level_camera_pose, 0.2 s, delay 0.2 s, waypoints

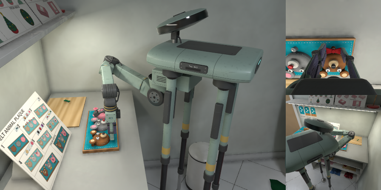R -155 697 1000, 0 100 0, 12 0 -99, 43. Base. Camera 752, 0 43 90, 100 -1 0
R461674500500600500512500401043 B500500500

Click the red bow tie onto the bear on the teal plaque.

R461678500500600500512500401033
